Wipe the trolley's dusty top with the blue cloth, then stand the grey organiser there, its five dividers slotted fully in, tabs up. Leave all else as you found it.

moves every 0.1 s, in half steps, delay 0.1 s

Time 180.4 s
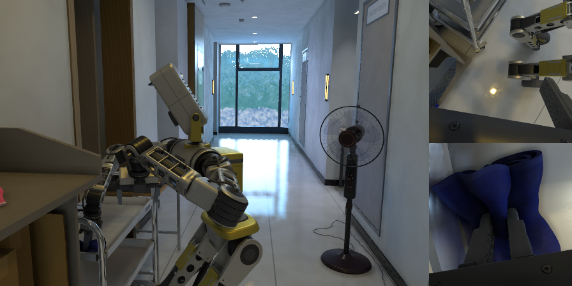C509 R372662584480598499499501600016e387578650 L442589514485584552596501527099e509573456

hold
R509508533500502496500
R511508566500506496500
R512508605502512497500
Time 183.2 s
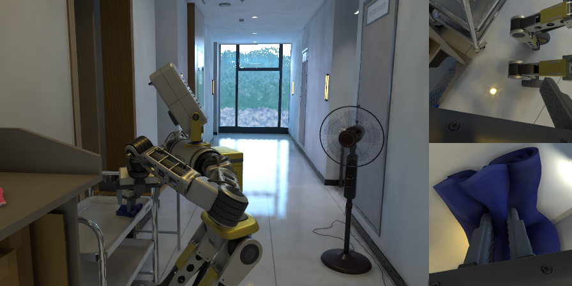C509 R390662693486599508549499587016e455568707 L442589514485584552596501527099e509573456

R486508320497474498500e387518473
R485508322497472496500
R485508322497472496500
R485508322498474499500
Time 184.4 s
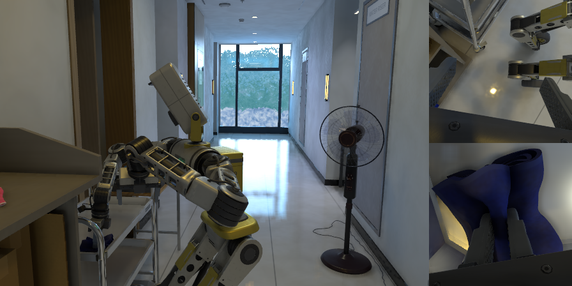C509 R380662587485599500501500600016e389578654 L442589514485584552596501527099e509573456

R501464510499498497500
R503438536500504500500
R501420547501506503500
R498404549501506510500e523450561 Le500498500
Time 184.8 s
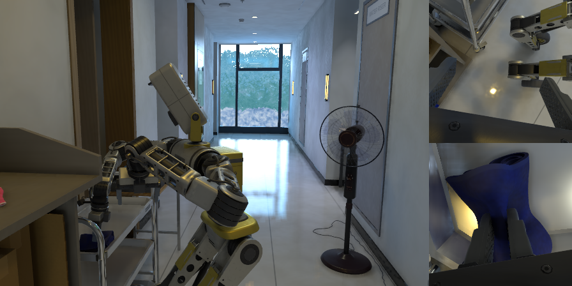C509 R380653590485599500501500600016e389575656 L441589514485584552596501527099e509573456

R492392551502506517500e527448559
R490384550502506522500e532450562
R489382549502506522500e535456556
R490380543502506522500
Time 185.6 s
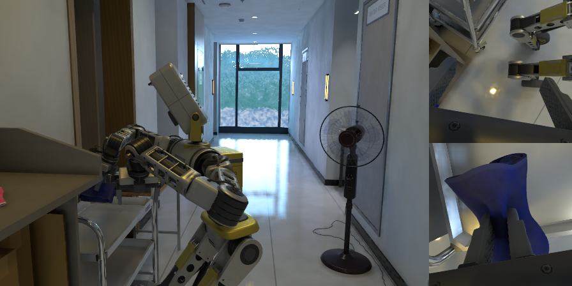C509 R378607607461592502507501600016e401557678 L441589514485584552596501527099e509573456

R525376484501496510500
R529376477501494507500
R531380474501494507500
R529382473501494507500e516422468
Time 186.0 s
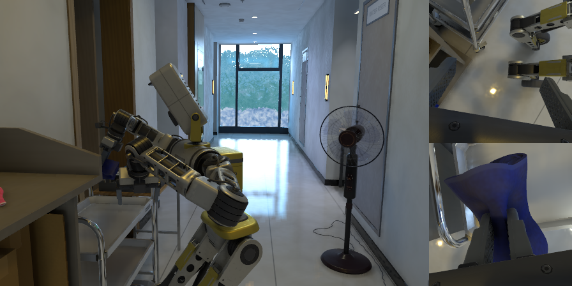C509 R384577604453588501504500600016e402545674 L441589514485584552596501527099e509573456

R530382471501492507500e540404474
R531380474501492507500e552404477
R530386475501492507500e543424472
R525408480500494504500e526450473
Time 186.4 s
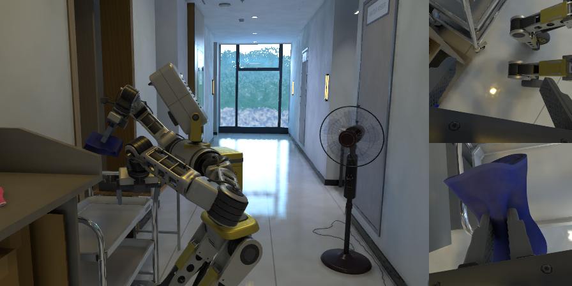C509 R390551598449586499499500600016e409527668 L441589514485584552596501527099e509573456

R518436485e517470478
R507466492501496503500
R502488497
hold
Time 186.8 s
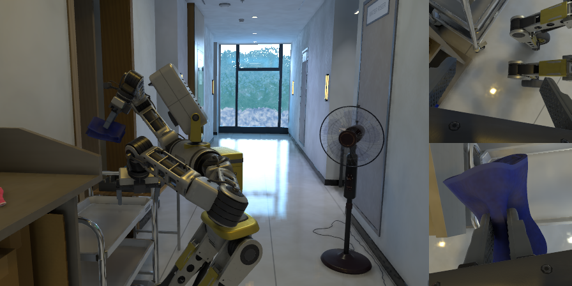C509 R393540595447585498496500600016e414519663 L441589514485584552596501527099e509573456

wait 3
R499500497
R497500485
R495500465
R494500437499498497500
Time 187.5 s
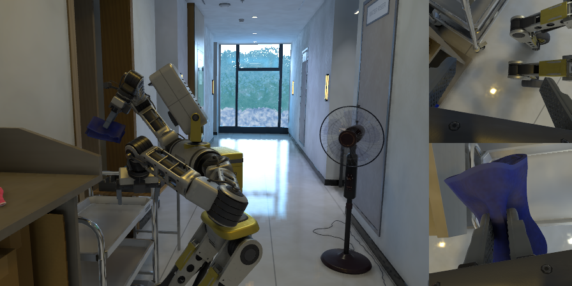C509 R393540595447585498496500600016e413519662 L441589514485584552596501527099e509573456

R491500414
R487500396
R486500386500498500500e499476396
R487500380e504480390
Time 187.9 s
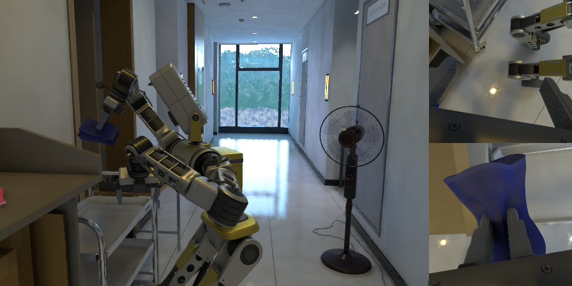C509 R391540577448586498496500600016e411514647 L441589514485584552596501527099e509573456

R486502382498498499500e505490388
R479508385499500497500e507504389
R471516392499500497500
R457534414498502495500
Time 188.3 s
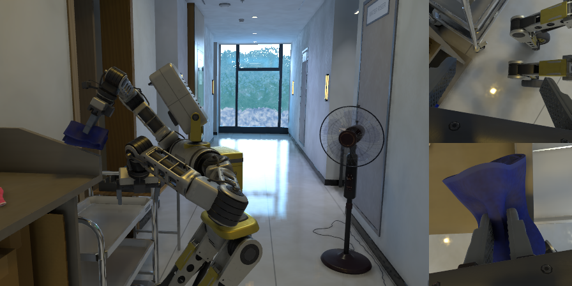C509 R388540552450587499497500600016e412512623 L441589514485584552596501527099e509573456

R442550440499504493500
R433564465499504493500
R434570479499504493500
R450580488499504493500e472536489
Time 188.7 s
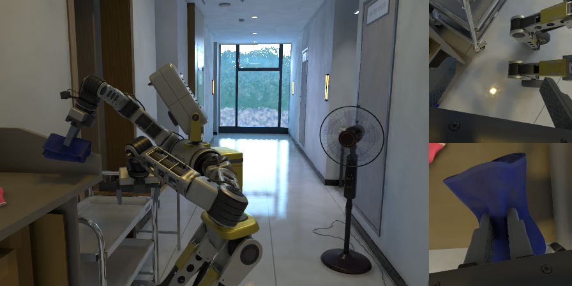C509 R378548539454589500500500600016e410520607 L441589514485584552596501527099e509573456

R469588494
R487580499
R496564500
R500550500
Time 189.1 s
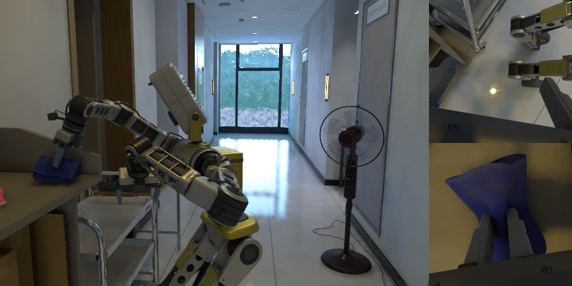C509 R369566536457591501502500600016e403527607 L441589514485584552596501527099e509572456

R500540500500502500514
R500524500
R500512500501500498520
R500508500
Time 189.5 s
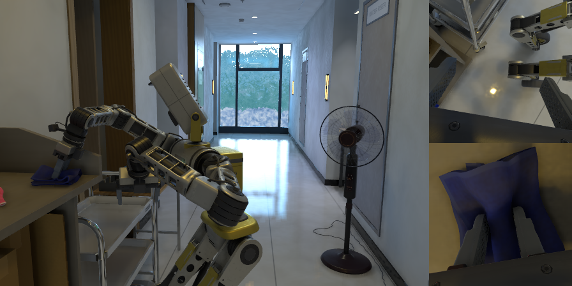C509 R369576536457590501503500600030e401530607 L441589514485584552596501527099e509572456

R500508500501500498515
R500510500
R500510500500500500512
hold
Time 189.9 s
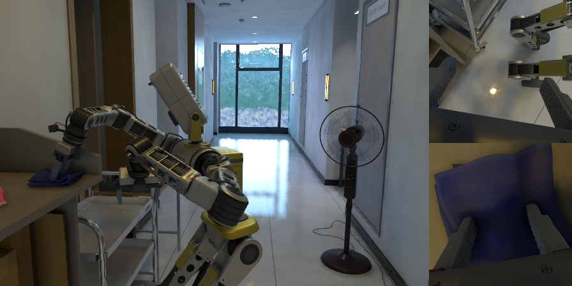C509 R369576536457590501503500600060e401530607 L442589514485584552596501527099e509572456

R499508502501500498500
hold
hold
R500492500
R500470500e512486495
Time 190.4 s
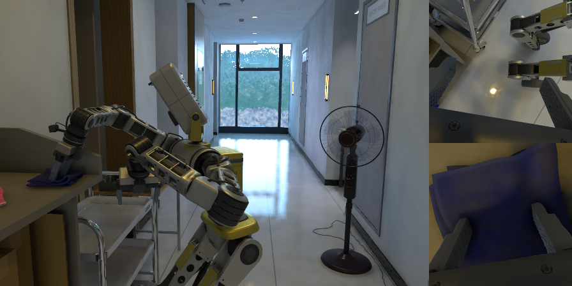C509 R369576536457590501503501600071e401530607 L442589514485584552596501527099e509573456

R503440502e522474494
R509414505501504498500e529468493
R524402514498510495500
R542402523498518492500
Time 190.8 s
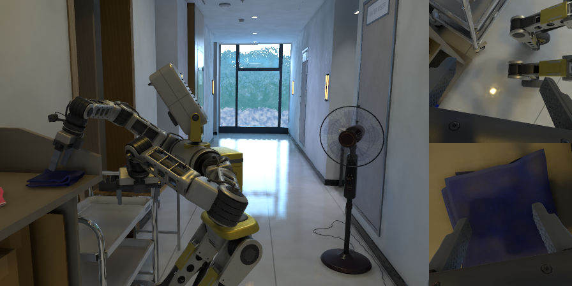C509 R370565537458591502504500600072e405526606 L441589514485584552596501527099e509573456

R562410537498528487500
R575422551499536486500e542452519
R571440574496542486500e542440551
R561458596494546485460e530446581
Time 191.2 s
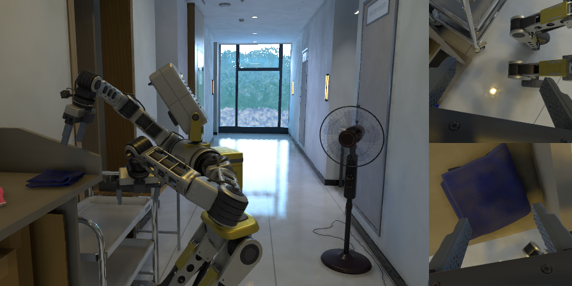C509 R380547542465594506519501598072e412517608 L441589514485584552596501527099e509573456

R547480613494546485460e510466602
R535498621495544488460e499484612
R530508622494544490484e496496617
R528516621496544491500e501504617
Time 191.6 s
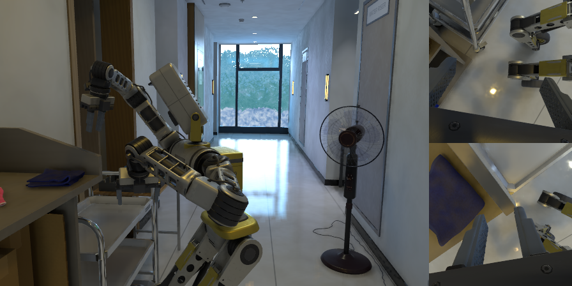C509 R393540566478597512553501585032e416509628 L441589514485584552596500527099e509573456

R521534617496544491500e501514613
R514552611497542494500e500528610
R505572601498536495500e499538600
R500586590502532497500
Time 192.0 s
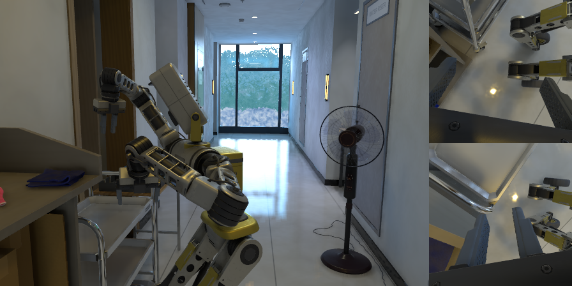C509 R397545588486598513574501567028e416512652 L441589514485584552596501527099e509573456

R494596579503530499500
R491600573502528501500
R492600571502526501500
R490600570503526499500
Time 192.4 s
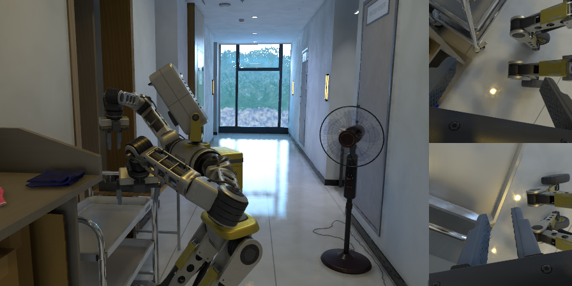C509 R397566609491598517589500546026e415523670 L441589514485584552596501527099e509573456

R490600570503526499500
R490598570500524500500
R492590567502524501500
R495582559502522501500e509584546
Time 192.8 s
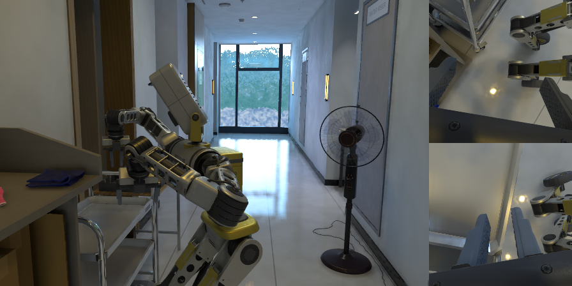C509 R395585622494598519595500530026e415539684 L441589514485584552596501527099e509573456

R496562544502516501500e508572534
R498540529502510501500e507548520
R498518515
R498506503
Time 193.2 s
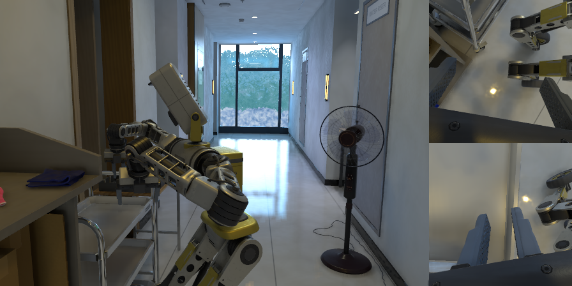C509 R394601634497598520599500516026e417553692 L441589514485584552596501527099e509573456

hold
hold
hold
B498500504
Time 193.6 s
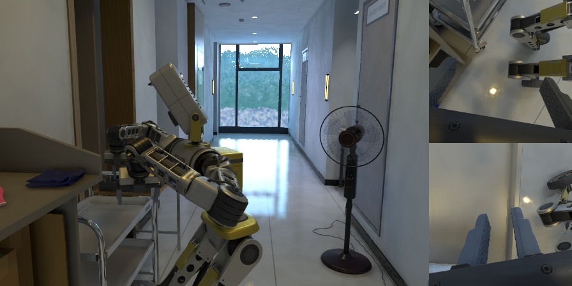C509 R394602634497598521599500515026e417554692 L441589514485584552596501527099e509573456

B495500510
B491500518
B487500525
B484499532
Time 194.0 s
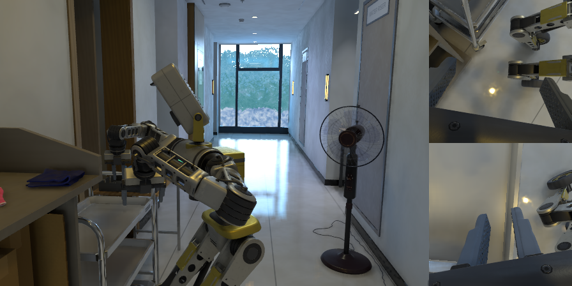C509 R394602632496598521598500519026e416554690 L447589513483584552595500531099e514573458

B481499539
B478499546
R501498498 L503500499 B475499552
B472499557
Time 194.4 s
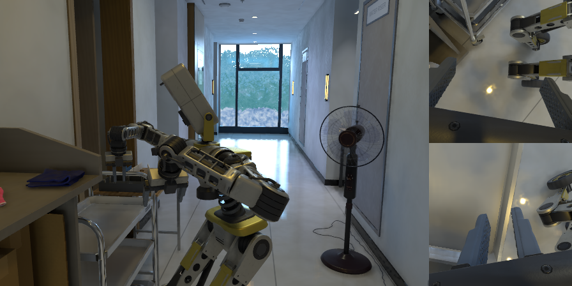C509 R397602623493598520595500531026e412554685 L464589512477584549591501542099e536573465

B469498562
R500500500 B467498567
B465498572
B463498576
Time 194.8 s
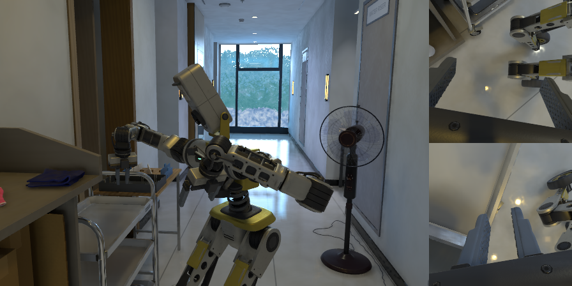C509 R404602611490598519587500548026e406554674 L490589514468584544581501559099e569573481

B461497579
R500500500 B460497581
B459497583
B459497585
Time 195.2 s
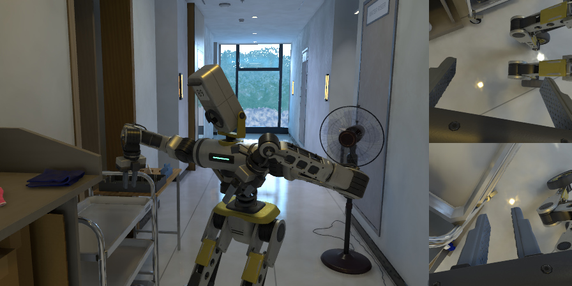C509 R415602597486598516574500568026e403554660 L522589524458584535565501576099e606573510

B458496585
L500500500 B458496585
B459497584
B460497583
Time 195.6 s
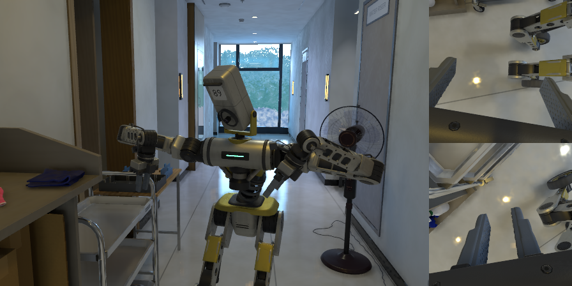C509 R428602588483598512557500582026e402554644 L549589540451584525546501589099e637573550

B460497581
B461497579
B463497576
B465498572
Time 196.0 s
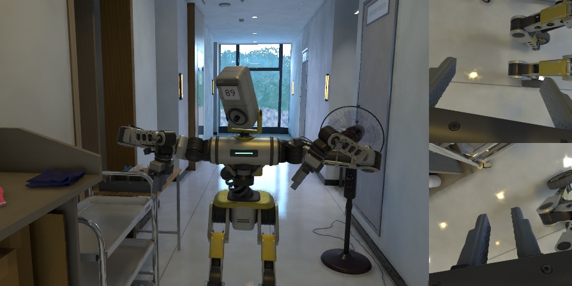C509 R447602580480598507532500595026e406554629 L576589567447584511521501598099e657573595

B467498567
B470498562
B473498557
R498502499 B475499551
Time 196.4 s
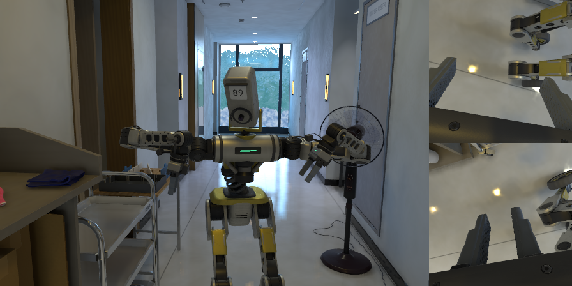C509 R461602578479598503513500599026e412554617 L590589590445584500501501600099e664573635

B478500545
B481500538
R500500500 B485499532
L498500499 B488499525
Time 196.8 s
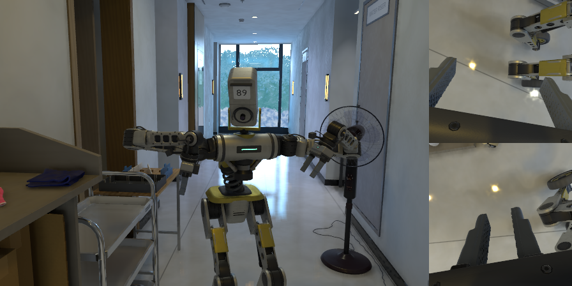C509 R471602578479598500500500600026e417554610 L597589607446584493488501599099e664573662

B491500517
R497500501 L499500497 B495500510
B497500503
B494500499
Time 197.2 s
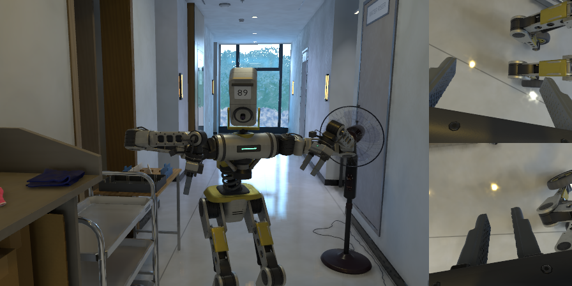C509 R473602578479598499496500600026e419554608 L599589612446584491484501599099e663573673

B486500496
B476500494
B467501492
B459501490
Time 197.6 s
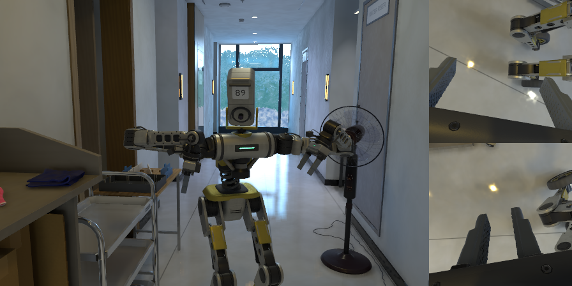C509 R470602586479598499497500600026e417554614 L596589618446584492485500599099e662573677

B452501488
B446500487
B441500485
B437501484
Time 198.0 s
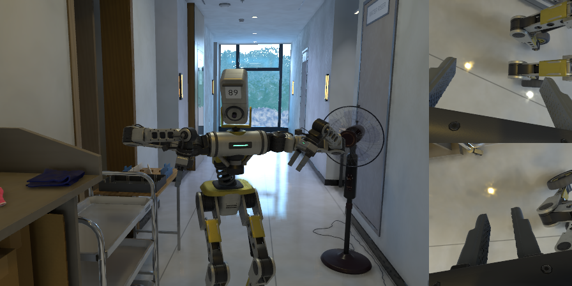C509 R462602605479598500500500600026e409554637 L589589634446584493488500599099e656573692

B433501483
B430501483
B429501482
B429502482
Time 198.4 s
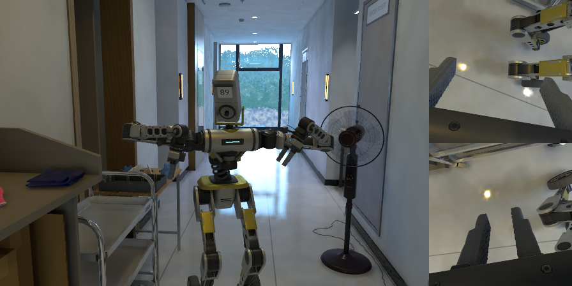C509 R450602640479598501506500600026e400554671 L578589662446584496494501600099e649573713

B430501483
B432501483
B436501484
B440501485
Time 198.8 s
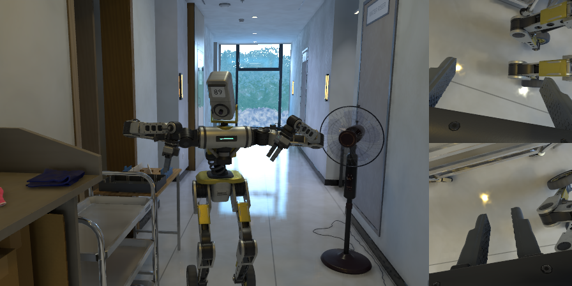C509 R440602674479598502511500599026e392554707 L569589688446584499499501600099e643573736

B445501486
B450501487
B457500489
B465500492
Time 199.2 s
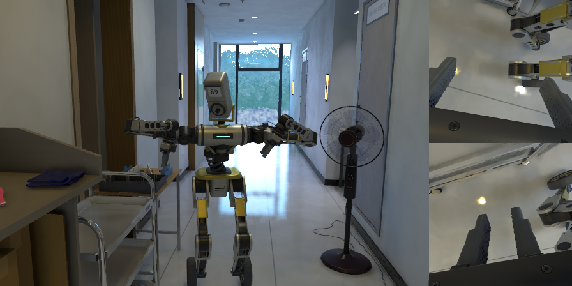C509 R434602700479598503515500599026e387554736 L564589709446584501503501600099e639573754

B474500494
B483500496
B491500497
B497500497
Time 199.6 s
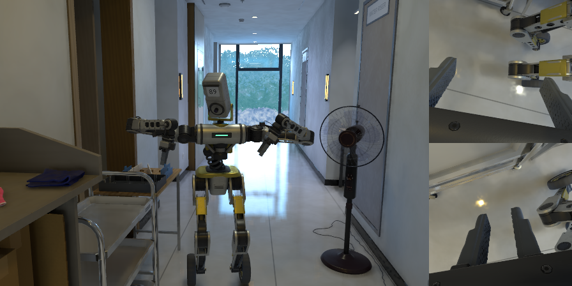C509 R432602711479598503517500599026e385554750 L561589718446584502505501600099e637573763

B500500492
B501500483
B500500474
B500500466
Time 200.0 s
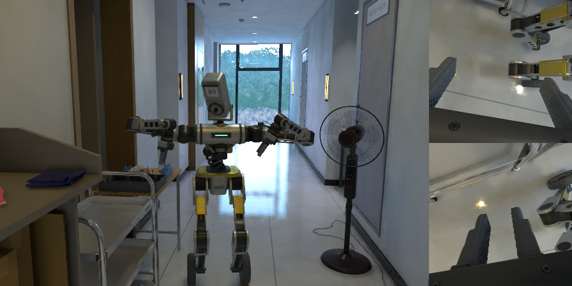C509 R430602713479598504519500598026e384554754 L560589716446584503507501600099e636573761

L497500501 B499500458
L498500499 B499500451
R499500502500502500500 B500500444
B500500438
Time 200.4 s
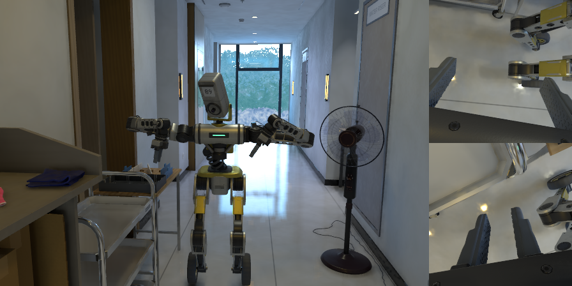C509 R421602723480598506531500595026e380554770 L550589711446584510519500598099e632573745

B500500432
B500500428
B500500424
L498500499 B500500421
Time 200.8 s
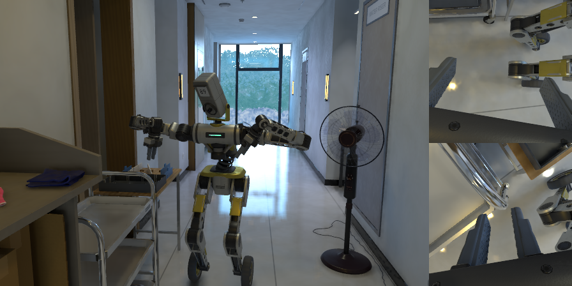C509 R409602742482598510550500587026e379554796 L534589704450584520538500592099e620573722

R499500502 B500500418
B500500416
B500500416
B500500417
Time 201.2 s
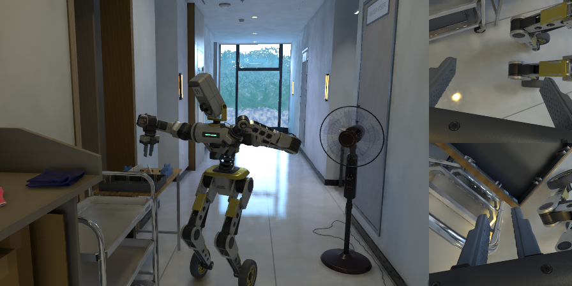C509 R400602771485598515572500570026e384555827 L509589701457584533562500578099e600573697

B500500418
B500500420
B500500423
B500500427
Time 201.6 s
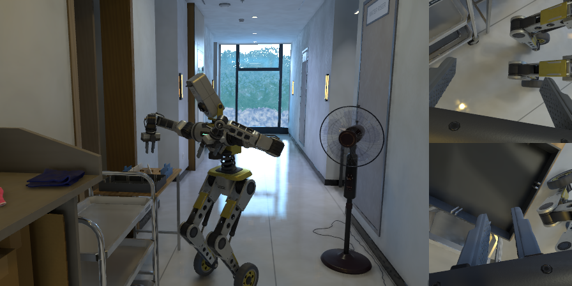C509 R398602798489598518586500551026e397555856 L487589703466584543579500561099e575573677

B500500432
B500500437
L502500501 B500500443
B500500450
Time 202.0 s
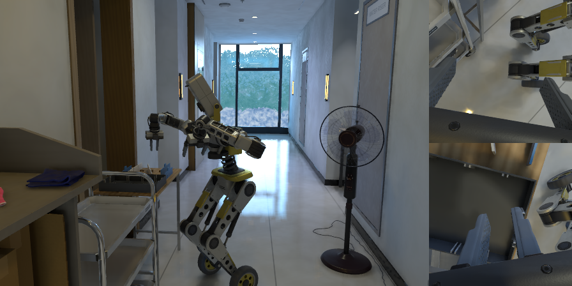C509 R402602820493598520595500532026e413555878 L471589709476584549590500544099e550573666

R499500497 B500500457
L501500498 B500500465
B500500473
B500500482
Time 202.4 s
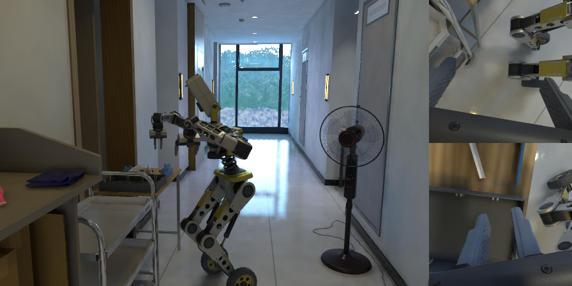C509 R406602832495598521598500521026e425554890 L461589714482584551594500533099e533573662

B500500490
hold
hold
hold
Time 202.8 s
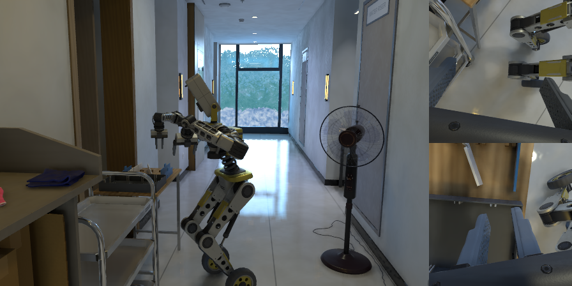C509 R407602835496598521598500518026e428554893 L459589716483584552595501531099e529573661

R494514506496502500500
R486530513492504498500
R476552523488504498500
R464566532485506498500
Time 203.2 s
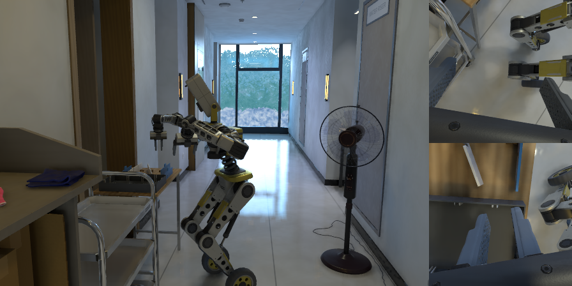C509 R406605836497598518599500517026e430558894 L459589715483584552595501531099e529573661

R451574546483510497500
R441572556483512497500
R433564566487512499500e533534519
R428552572490512501500e521516512
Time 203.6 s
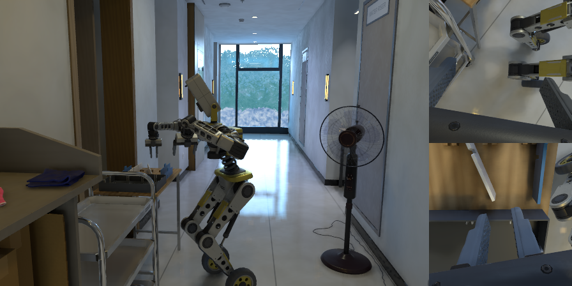C509 R394622847500600505600499509026e438571900 L459589716483584552595501531099e529573661

R420540577493510501500
R418528580496510500500
R416518581499512502500
R415512583501512503500
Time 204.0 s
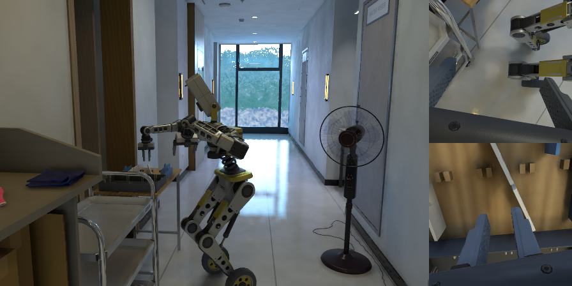C509 R378630864501600500600499501026e439572901 L459589716483584552595501531099e529572661

R415512583501510503500
R416510581501510503500e452480471
R422508573501510503500e449488464 Le495506502
R432508565500508500500e447492459
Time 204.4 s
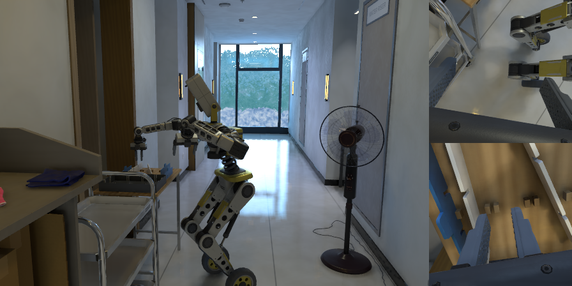C509 R360633882500600500600500493026e431567897 L459589716483584552595501531099e529573661

R448506549500506500500
R463504530501504503500
R478500511
R492498502
